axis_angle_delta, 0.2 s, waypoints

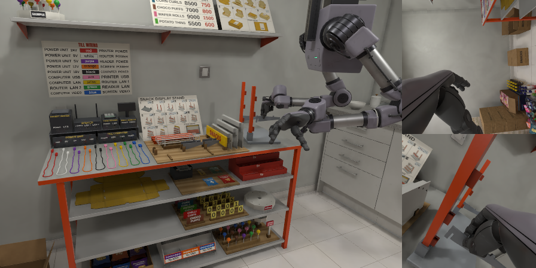R 230 -376 181, 12 -15 -98, 25 -95 18, 0, tips 15 40 123, 21 53 126, 5 52 125, -12 43 56, -28 40 51. L 235 435 275, 6 86 -51, -98 -6 -21, 96, tips 15 12 123, 26 -105 124, 5 -106 125, -16 -106 122, -40 -102 103. Base. Camera 431 1295 555, 11 -95 -29, -99 -12 2

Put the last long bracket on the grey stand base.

right position: 1.1 -0.3 -0.7; rotation: -0.33 0.83 0.46 3.3; thumb: 0.8 3.9 -2.4; index: -0.2 -2.6 -1.4; middle: 0.0 -1.9 -1.2; ring: 0.0 -0.1 0.0; little: 0.0 0.0 0.0
left position: 0.0 0.0 0.0
base: 0.0 0.0 0.0
